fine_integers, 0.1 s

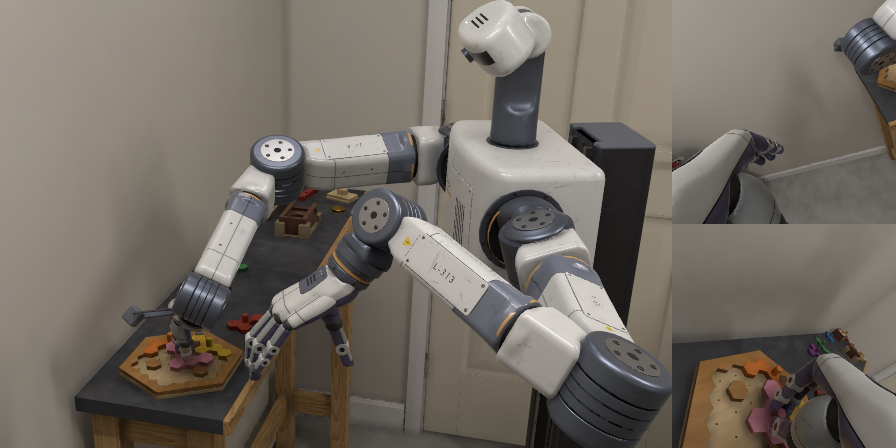R 576 -63 902, 2 -24 -97, 20 -95 24, 4, tips 15 36 124, 23 54 126, 6 56 125, -10 42 60, -22 40 54. L 401 300 1090, 0 0 -100, -100 0 0, 96, tips 15 12 123, 21 -106 124, 4 -106 125, -13 -107 122, -28 -104 102. Base. Camera 472 1265 1672, -11 -92 -38, -99 11 2
57649,-6342,90246,28850,2961,-54,423,1514,3616,12446,2335,5443,12603,611,5634,12523,-1026,4161,6015,-2157,4015,5438,40069,29963,109006,22228,-22188,-8,9600,1512,1199,12309,2108,-10566,12423,402,-10620,12530,-1250,-10689,12154,-2810,-10439,10221,0,0,0

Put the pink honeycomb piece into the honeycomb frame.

57669,-6465,89825,29469,3008,97,0,1527,4122,12314,2308,5207,12530,646,5442,12489,-1045,4182,6003,-2119,4010,5423,40073,29973,108997,22225,-22188,-5,9600,1512,1199,12309,2108,-10566,12423,402,-10620,12530,-1250,-10689,12155,-2810,-10439,10221,-22,10,-2
